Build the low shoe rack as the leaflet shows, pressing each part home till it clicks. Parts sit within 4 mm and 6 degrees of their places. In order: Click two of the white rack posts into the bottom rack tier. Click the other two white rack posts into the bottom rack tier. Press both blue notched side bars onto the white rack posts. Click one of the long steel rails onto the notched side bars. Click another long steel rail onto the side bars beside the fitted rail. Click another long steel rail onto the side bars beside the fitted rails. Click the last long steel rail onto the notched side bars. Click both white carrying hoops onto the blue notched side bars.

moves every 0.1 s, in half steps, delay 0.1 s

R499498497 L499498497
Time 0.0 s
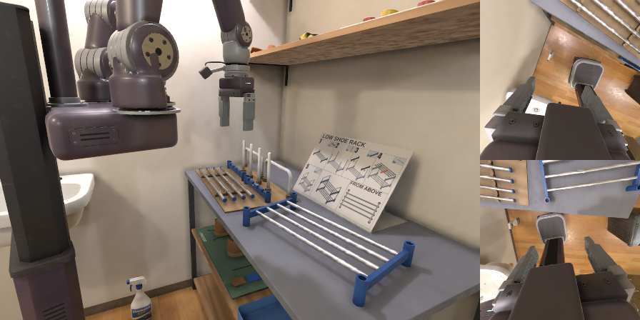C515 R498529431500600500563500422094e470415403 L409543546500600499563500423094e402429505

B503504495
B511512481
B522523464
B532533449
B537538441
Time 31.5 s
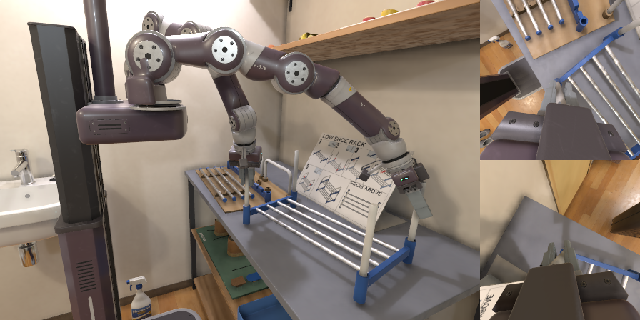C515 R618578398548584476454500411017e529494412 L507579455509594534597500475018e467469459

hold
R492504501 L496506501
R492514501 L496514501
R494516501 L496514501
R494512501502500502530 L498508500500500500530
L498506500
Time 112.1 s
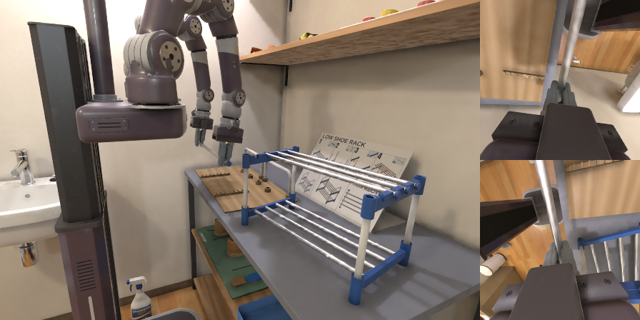C515 R487565469485599494590516540011e481443452 L452565546486599495410485460012e446442532

R525422427500496498500 L515424413498496498500
R540434422502496498500 L530436409500496498500
R552448420502496496500 L542450404500496498500
R566466420502494496500 L554468404498494498500
R576482423502494496500 L564484405499494496500
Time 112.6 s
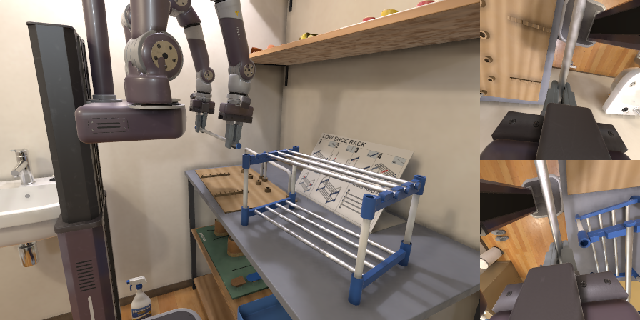C515 R496546448488599495589513544011e479427432 L458547524488599497411488456012e441426512

R584494426502494496500 L572496408499496494500
R586502428501496494500 L576502411499496494500
R585504430501496494500 L576504411497496496500
R584504428501496494500 L576502411497496494500
R584504428501496494500 L576502411497496494500
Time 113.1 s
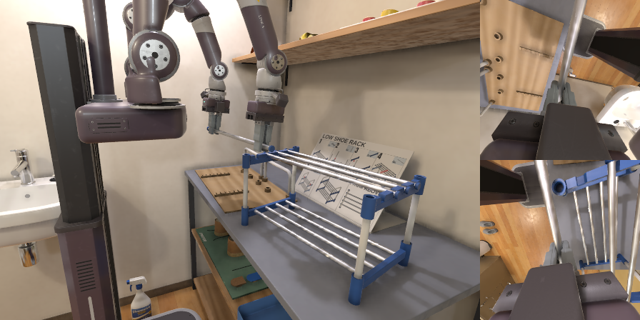C515 R518545427491600496587510549011e488428420 L476546501490600498413491451012e449427499

R582506428501496494500 L576502411497496494500
R584506428501496494500 L576502411497496492500
R582506428501496494500 L576502411497496492500
R582504428501496494500 L576502411497496492500
R584504428501496494500 L576500411497496492500
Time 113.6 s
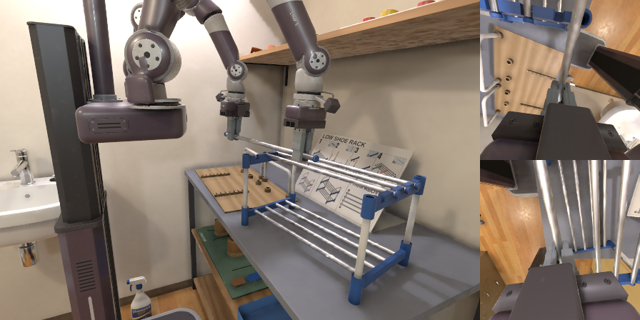C515 R541546407495600499585505553011e500435409 L495548479494600500416495447012e459433486

R583506430501496494500 L576500411497496494500
R581506432499496494500 L573502414497496494500
R572506438499496494500 L566504422497498492500
R559510449501498494500 L555506434497498492500
R534518470 L533512458
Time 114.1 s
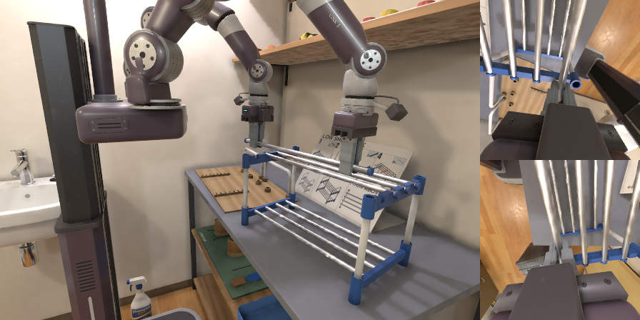C515 R563548388498600500582502558011e512445398 L514549458497600502418499442012e469443474

R511524489 L515520480
R500516500 L505512493
hold
hold
hold
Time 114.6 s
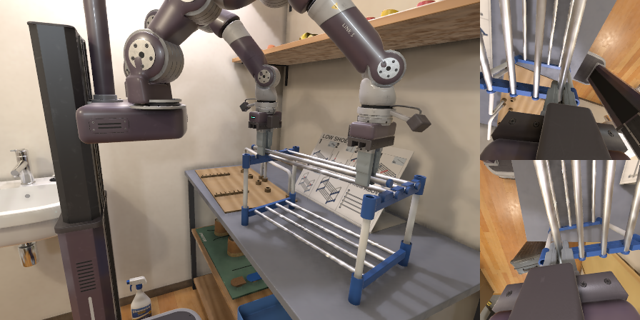C515 R568552383500600500581500558011e515451395 L519553453499600502419500441012e472448471

L502496496
hold
hold
hold
R490506499 L500500496
R489514495 L503506494
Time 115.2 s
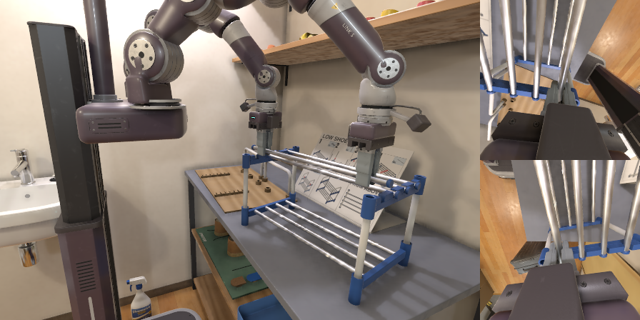C515 R568552383500600500581500558011e515451395 L519554453499600502419500442012e472449471

R490520497 L503510494
R492520501 L502514496
R494522503 L502518498
R493522505 L502518500
R493520505 L500514498
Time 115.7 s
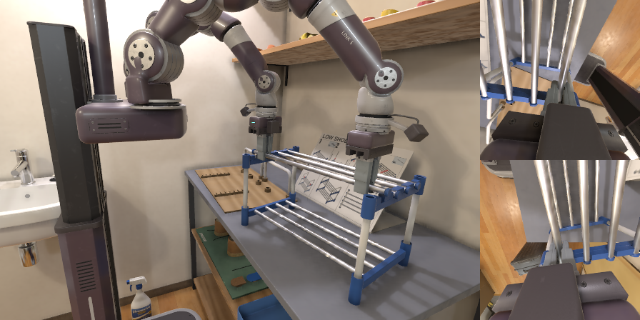C515 R567557381500600500582500557011e516453394 L519558452499600501418500442012e473451470

R494516503 L500512498
hold
R494504503 L502500498
hold
hold
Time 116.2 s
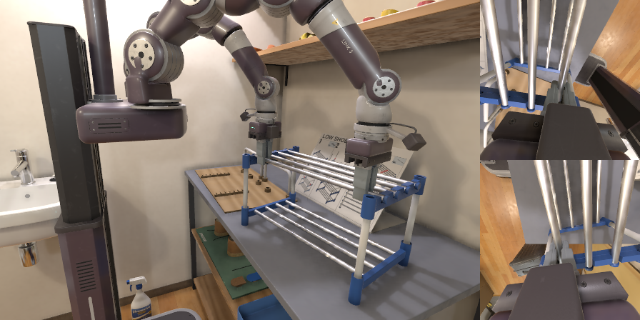C515 R567560382500600500582500557011e517455394 L519561452499600501418500442012e474454470

R494502503500500500510 L502496498498500498510
R494502503500500500505 L502496498498500498505
hold
hold
hold
hold
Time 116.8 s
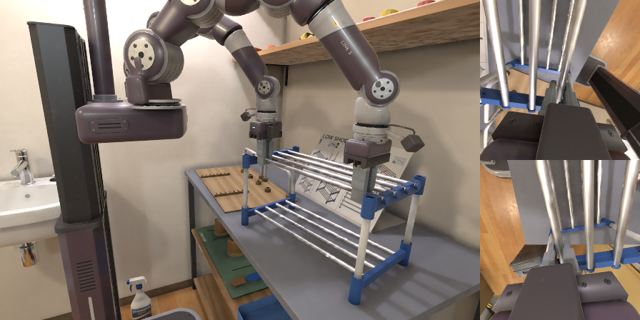C515 R567561382500600500582500557016e517456394 L520561452500600500418500442017e474454470

R498496500500500500484 L496498501500500500484
hold
R498498500 L498500502
R498504502 L498506502
R498510502 L498510502
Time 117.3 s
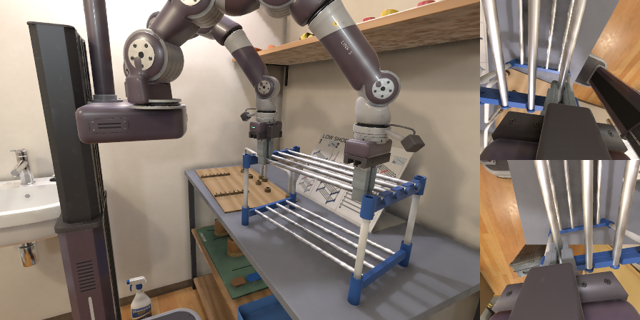C515 R567561382500600500582500557011e517456394 L520561452500600500418500443012e474453470

R498514502 L498516502
R496518500 L498520502
R496520500
hold
R498510500 L498512502
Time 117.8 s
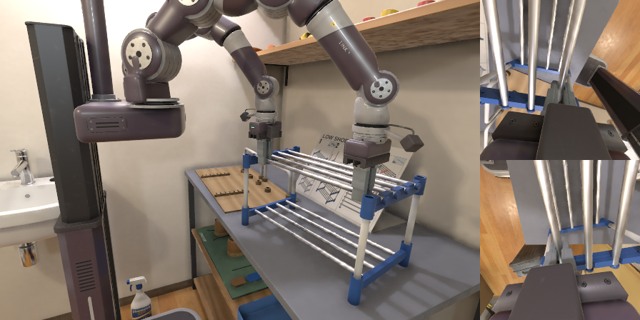C515 R567561382501600500582499557011e518457394 L520561452501600500418501443012e475454470

R496502501500498502522 L498504502
L498502502
R498498500
R498494502
L498500502
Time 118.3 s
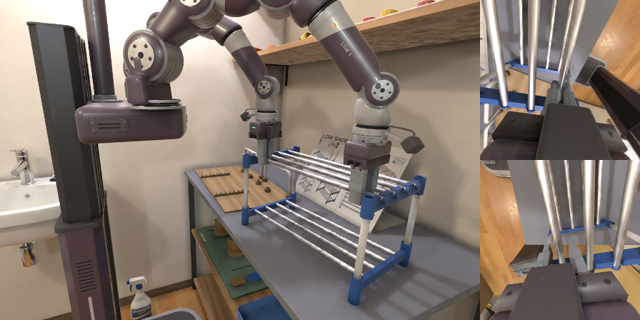C515 R567561382500600500582500558033e517456394 L520561452500600500418500443012e474454470

L498494500
L498486500
L498486500
hold
hold
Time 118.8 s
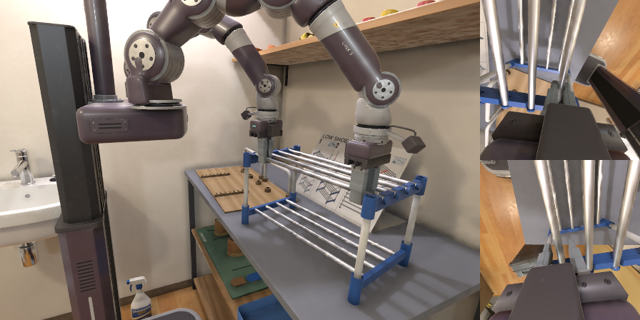C515 R567561382500600500582500558033e517456394 L520560452499600501418500443012e474453470

hold
hold
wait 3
R496498501
R496498503
hold
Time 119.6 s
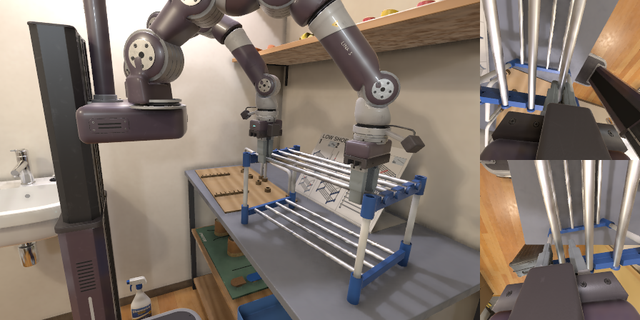C515 R567561382500600500582500558033e517456394 L520560452499600501418500443012e474453470

hold
hold
L498502502
L498510502498500498522
R496498501 L498508500
hold
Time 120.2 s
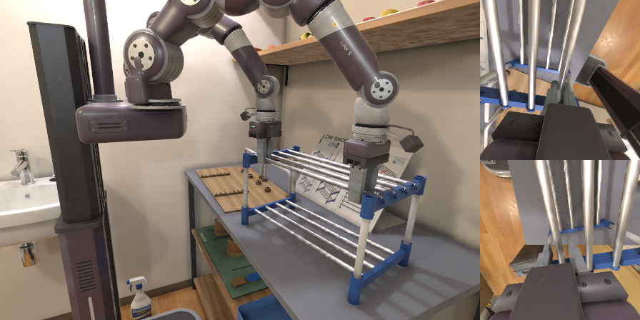C515 R567561382500600500582500558033e517456395 L520561452500600500418500443023e474453470

hold
R498494502 L496496501
R496476501 L496478501
R496458501 L496460501
R496450501 L496452501
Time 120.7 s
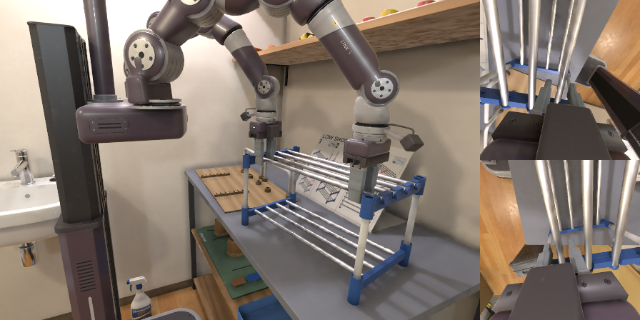C515 R567560382500600500582500558033e517455395 L520560452500600500418500443034e474452470

R496454501 L496456501
R498464500 L498464502
R498476500 L500476502
R498488502 L498486502
hold
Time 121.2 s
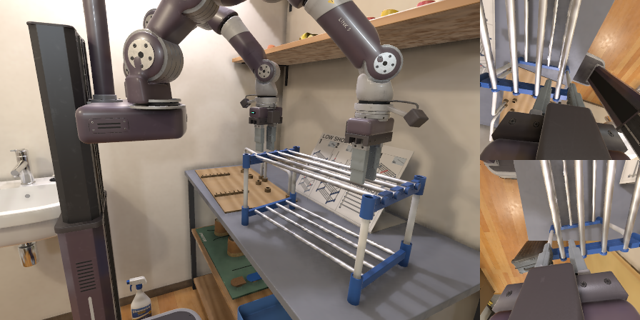C515 R566550382500600500582500558033e514448395 L520550452500600500418500443034e471446472

hold
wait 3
L496500503
hold
hold
hold
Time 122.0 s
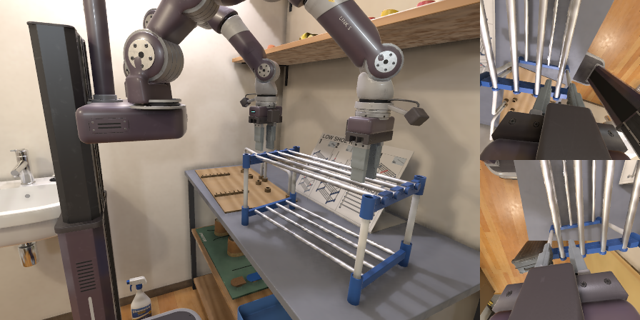C515 R567549382500600500582500558033e514448395 L519549452500600500418500443034e470446472

R492496519 L496498520500488502500
R487494539500502498500 L495498540498476504503
R483492558502504496500 L493498554496468503500
R479492570502504496503 L492498562496466503500
R479492574503504494500 L490500563496464503500
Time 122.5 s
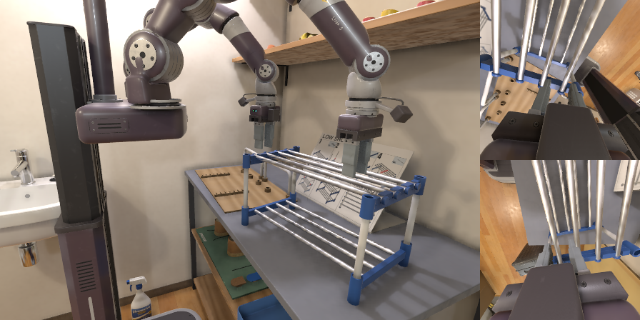C515 R564548391502600501583498556034e512445399 L519549460498600498430497429037e471445476

R479494574505504495500 L492500564496462503500
R479494572504504497500 L492502562496462501500
R477492572504504497500 L494502562496462500500
R479492574505504495500 L494504564496462500500
R478492576505504495500 L494506566496462500500
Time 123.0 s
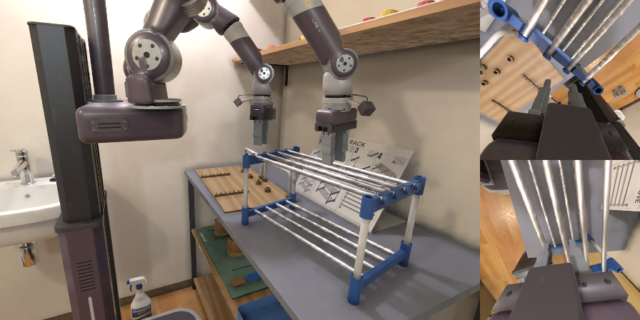C515 R560547411507600504585492553036e508440409 L518550477498600492459492409037e471442487

R478492576505502495500 L494508564494464497500
R479492574505502495500 L494510562495464495500
R479492574503504494500 L494512564495464495500
R479492574503504492503 L496510564495462495500
R479492574503504490500 L496510564495462495500
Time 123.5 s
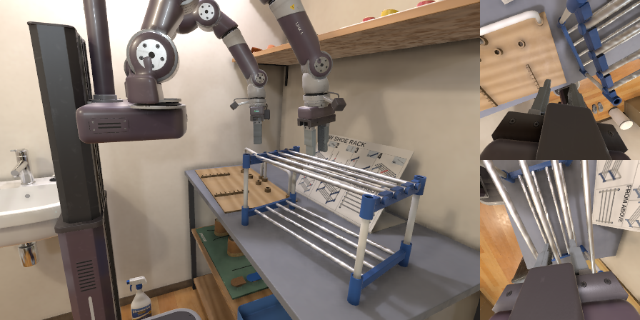C515 R555546431512599506586486550036e503437419 L517553494504599487492487401037e470442498

R479494574503504490500 L496510564495464495500
R481492574503504490500 L496510564495464495500
R481494572503502490500 L494512564495462495500
R481494572503502490500 L496512562497462496500
R481494572503504488500 L496510562497464496503
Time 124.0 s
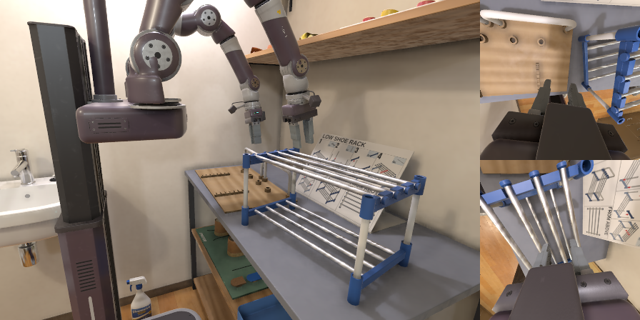C515 R550544451522597507585477547039e497435429 L516557512514598484526481405037e468444509

R479494574503504488500 L496510564495464495500
R479496574503502488500 L496510564495462495500
R481498574503502488500 L496510564495462495500
R481500572503504490500 L496510564495464495500
R479504570505504491500 L496512564495464495500
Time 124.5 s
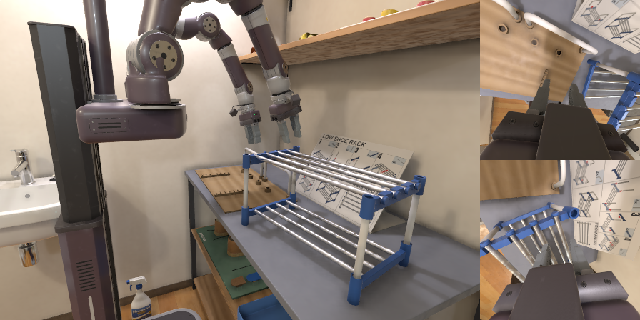C515 R546544472533594508584467544039e491437438 L516560529523596485556475421040e466447519

R479512568505504489500 L496510562495462495500
R481518568506504487500 L496510562495462495500
R481522568506502487500 L496510564497464496500
R482528564507502489500 L496510564497464496500
R484534561507504489500 L496510564495462493500
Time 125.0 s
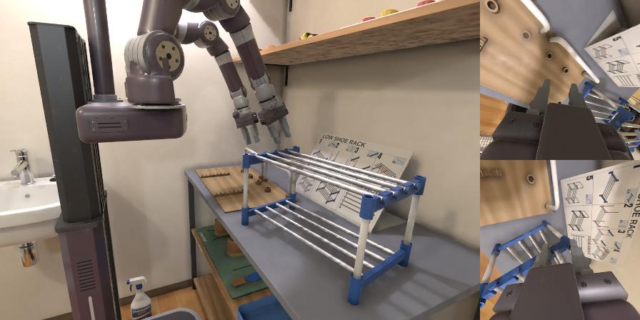C515 R542548491543589511581456540039e485446448 L515563547531595489578468446040e464451529

R485540559507504489500 L498510564495462493500
R485542557507502489500 L496510562495462495500
R485542557510502487500 L496508564497464496500
R485540557510502487500 L496510564497464496500
R485540557507502489500 L496510562495462495500
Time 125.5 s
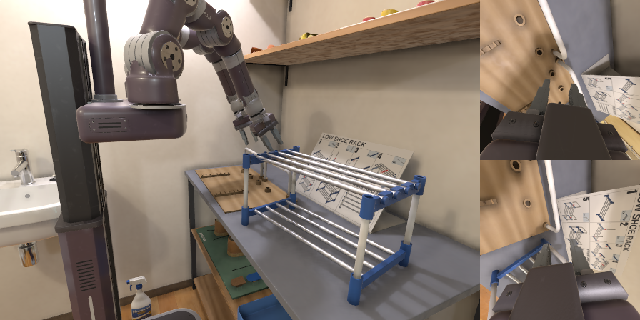C515 R538559508553583515576445534039e480461456 L514567564538592496590462477040e461457538

R485542555507504489500 L496508562495462495500
R487542555507504489500 L494510564495462495500
R487540555507502489500 L494510564495464495500
R490536549507502489500 L496508564495464495500
R493534539505502491500 L496508562497464496500
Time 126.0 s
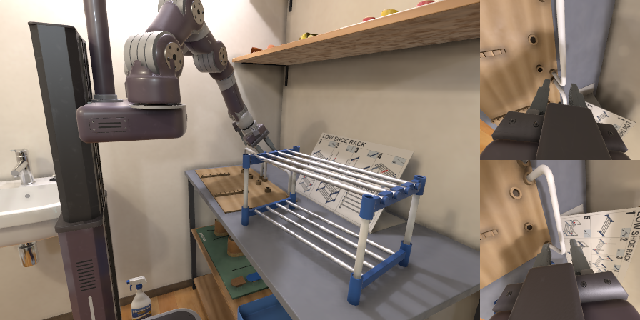C515 R535570524562576518571436529039e476479465 L514570582541591504590458512040e460463546

R503530527505500495500e496558514 L500514552497468496500e500512514
R512526516502500496500 L503520541499476496500
R515520506 L507524523498486498500
R512514501 L511522509
R506506499502500500500 L508512501
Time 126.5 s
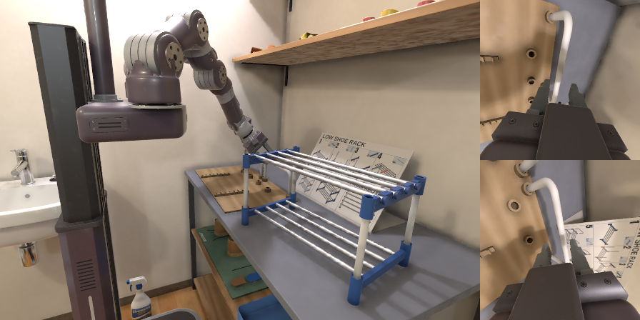C515 R537578530565573519568432527039e475492469 L514576594542590511584457533040e460470552

hold
L499498496
hold
hold
hold
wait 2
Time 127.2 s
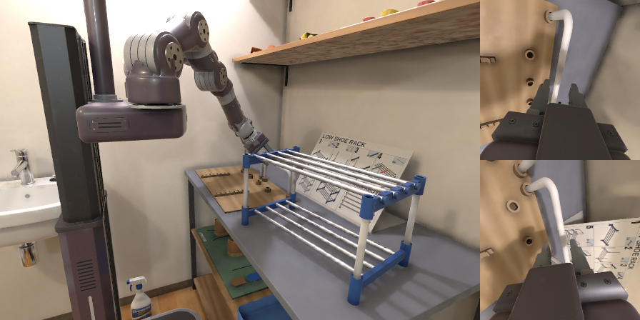C515 R537578530565573520568432526039e476493469 L515577594542590511584457533040e461472552

R501498494 L499494494
hold
R501498494
hold
L499498496
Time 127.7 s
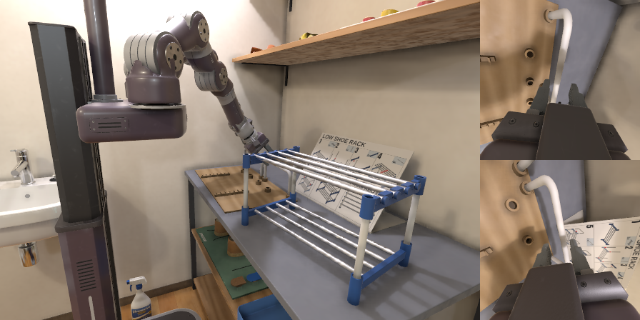C515 R538578530565573520568432526039e476493468 L515577594542590511584457533040e461472552

L499500496
R516506498 L504516497
R537518497 L510538497
R546532500 L518550500
R544540505 L522552503
R533536506 L518542502
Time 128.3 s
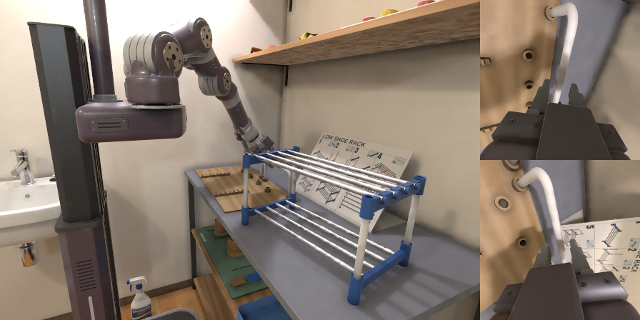C515 R544582530565573519569432526039e480498469 L518584594542590511584457533040e463479552

R524524505 L512528501
R512510501 L504512499
Re505502505
hold
hold
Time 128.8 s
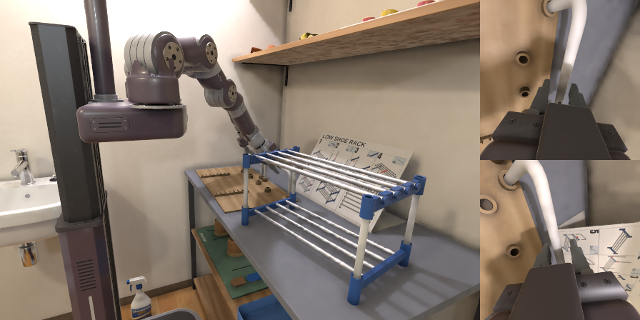C515 R550589531565573519568432526039e483506471 L521591594542590511584457533040e464488553

L500498498
R498498498500500500461 L500498498500500500461
hold
R499498496
hold
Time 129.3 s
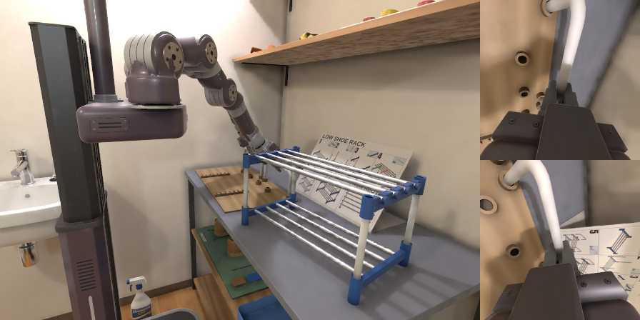C515 R550589531565573519568432527014e484505471 L521591595542590511584456532015e464487553

hold
hold
R498466498 L497480496
R498432498 L497458494
R498402498 L498440486500504500500
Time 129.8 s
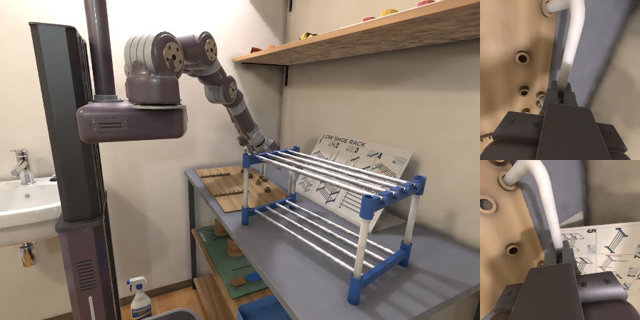C515 R550584532565573520568432527014e483503471 L521589595542590511584456533014e464486553

R497390494 L500438472500508500500
R499384494 L502444450500514500500
R500384496 L505454430500520500500
R500384498 L504460422500522500500
R500386498 L504462422500522500500
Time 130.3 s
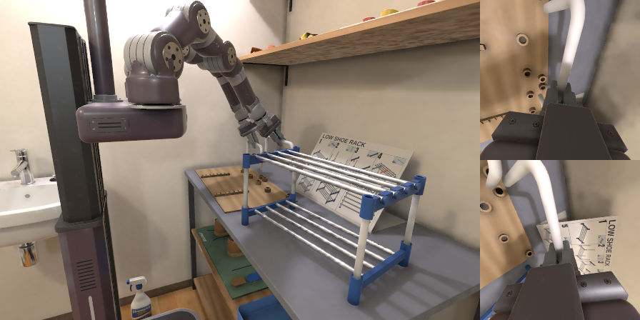C515 R550556531565573520568432527014e483479469 L522575583543590506587456522014e464471548

R501386492500502500500 L504460422500522500500
R502386484500504500500 L504460420498524500500
R509394463500510500500 L504460420498524500500
R516408437500516500500 L504460422500524500500
R525434412500522500500 L504460422500524500500
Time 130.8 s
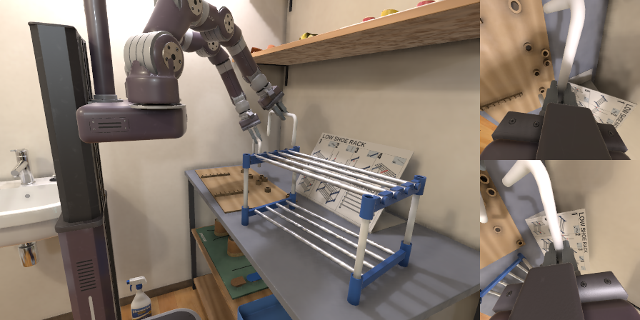C515 R551528526566573517569432523014e481457464 L523565563544590497590456504014e464459538

R529460397500526500500 L504462420498522500500
R530480389500528500500 L504462420498522500500
R531492385498530500500 L504460422500522500500
R531496383498530500500 L502460422500524500500
R531498383500530500500 L502462422498524500500
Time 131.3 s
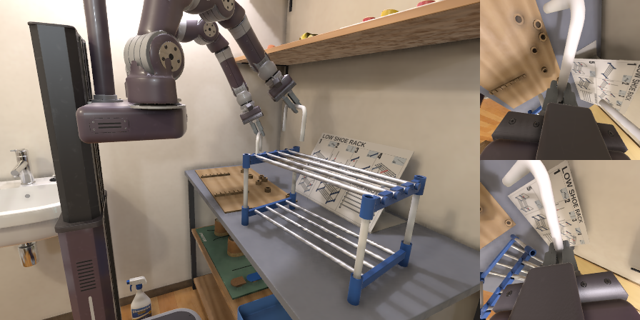C515 R559521499568573501573432506014e481446451 L525555543543590488589456485014e463448528

R531498385500530500500 L504460422498524500500
R529498385498530500500 L503460424500522498500
R529496385498530498500 L503462424500522498500
R529496385498530498500 L502462422498524500500
R529496385500530500500 L501460424498524500500
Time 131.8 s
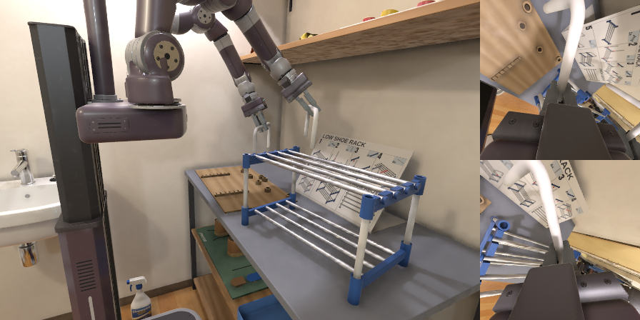C515 R567521469566573483572432487014e483442441 L526545523540589480583455467014e462440518

R529498385500530500500 L503460424500522500500
R528496387498530500500 L503460424500522500500
R528496387498530500500 L501460424498522500500
R526496386500530498500 L501460426498524500500
R526496386500530498500 L501460426500524500500
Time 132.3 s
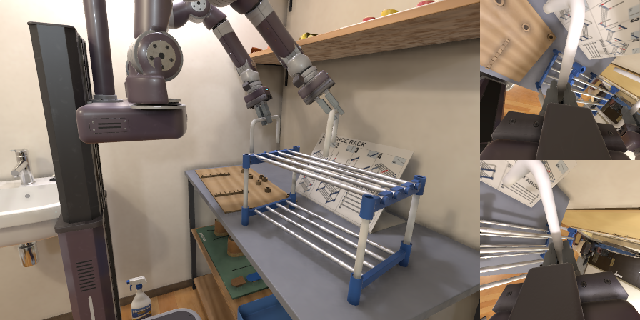C515 R574521439559573466566432468014e488441432 L527535502535589471575455451014e460433508

R526496388498530500500 L501460426500522500500
R526496388498530500500 L501460424498522500500
R526498388500530498500 L501462424498522500500
R526496388500530498500 L501464426498524500500
R526496388498528500500 L501472428498524498500
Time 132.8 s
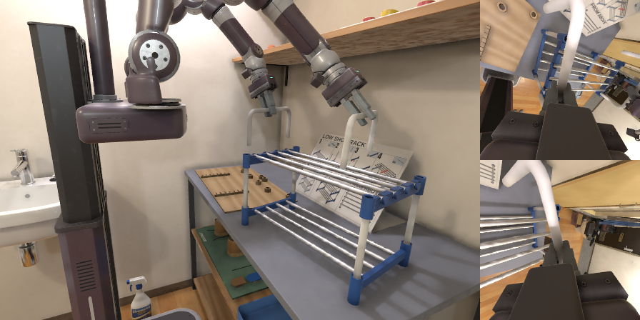C515 R582521409548573452555432451014e495442423 L527525482528589465563455436014e458428499

R526494392498528500500 L500484432498522498500
R522498404498526498500 L501500444500516500500
R516502419498522498500 L499510460500512500500
R508512451 L499514480
R502518480500506498500 L497514496
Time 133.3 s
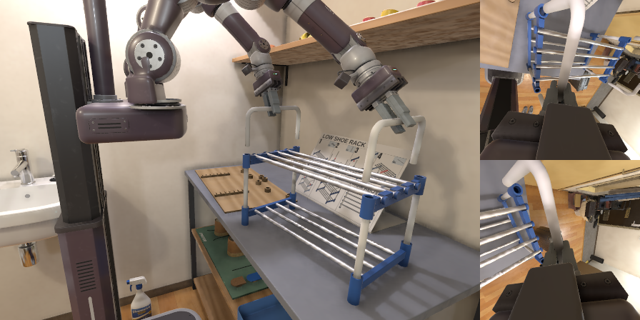C515 R587522383536573442543432440014e505447414 L528524467522589461551455427014e460429493

R498512498 L496510501
R496502501
L496498501
R496498500
hold
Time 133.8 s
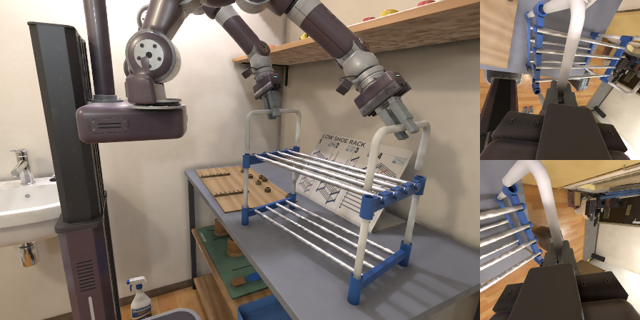C515 R588525382536573442541432440014e506449413 L528526467523589461551455427014e461430492

hold
hold
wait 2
R496496501 L496498503
R493496505 L495500505
hold
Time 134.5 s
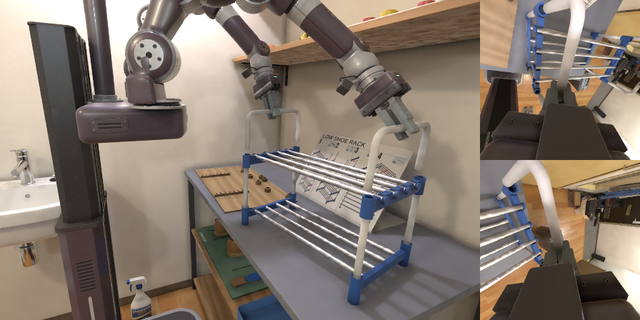C515 R588525382536573442541432440014e506449413 L528526467523589461551455427014e461430493

L496498503
hold
hold
R497492494496500500500 L496496501500502500500
R498490488492500499500
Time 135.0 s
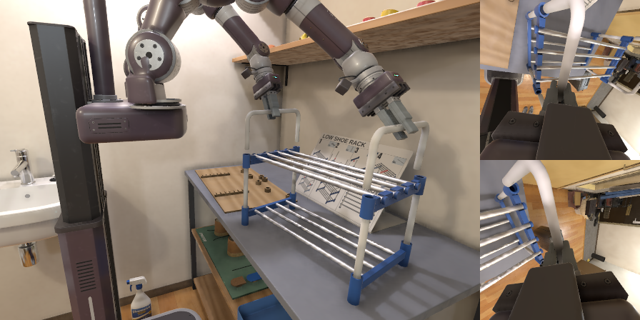C515 R587525383536573442541432440014e506449414 L528526467522589461551455427014e461430493

R498490488
R497492492496502498500 L496498501
R497494496
R498496500498500500500 L496496501
hold
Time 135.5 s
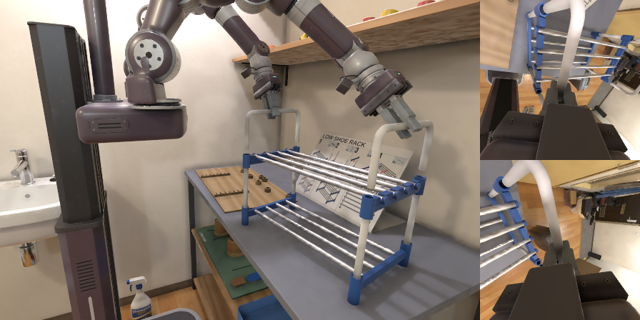C515 R587523380536570438540429442014e506449413 L528526467522589461551455427014e461430493

hold
hold
R496504500 L498506502
R496512498 L498514502
R498516498 L498518502
R498518500 L498518502
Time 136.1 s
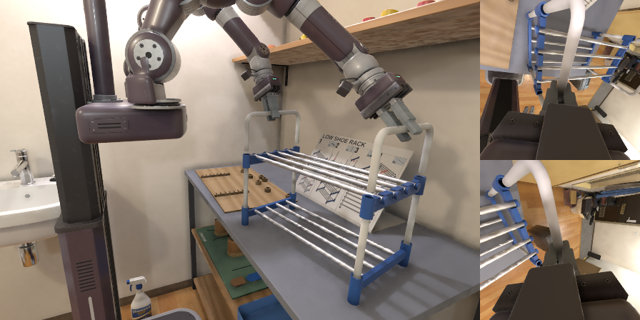C515 R587526380536570438541429443014e507450413 L528528468522589460551455427014e462431493

R496518501 L496520501
R496518501 L496520501
R494520501 L496518500
R494526501 L498516500
R496528500 L500510500
